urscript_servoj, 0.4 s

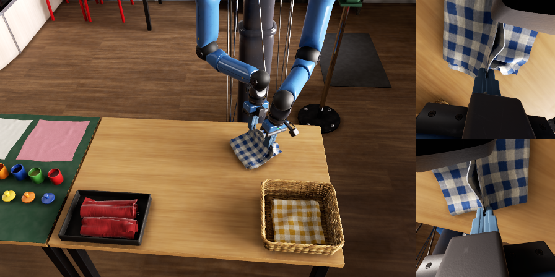R joints -39 -12 110 -9 -97 10, 326 -63 78, 12 -11 -99, 45 -88 15, 3. L joints -28 6 91 7 -92 -123, 434 -7 81, 2 -16 -99, -47 87 -15, 3. Torso joints 768. Base. Camera 1440 -243 1156, -70 -1 -72, 3 100 -3
servoj([-0.6809, -0.2072, 1.9226, -0.1635, -1.6862, 0.1767]) # right
rq_move(248) # right
servoj([-0.4930, 0.1104, 1.5944, 0.1306, -1.6097, -2.1432]) # left
rq_move(247) # left
set_torso([0.768])
set_base([0.000, 0.000, 0.0000])

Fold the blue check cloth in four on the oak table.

servoj([-0.7888, -0.1827, 1.8253, -0.1764, -1.6351, 0.2935]) # right
rq_move(255) # right
servoj([-0.4424, 0.0378, 1.6112, 0.1513, -1.5453, -2.2020]) # left
rq_move(252) # left
set_base([0.000, 0.000, -0.0001])
